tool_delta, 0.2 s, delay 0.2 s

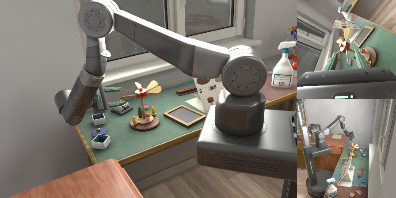R -163 453 995, 80 23 56, 22 76 -62, 51. Base. Camera 645, -4 43 90, 100 9 0

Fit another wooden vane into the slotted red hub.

R505491507468490507545 B500500500
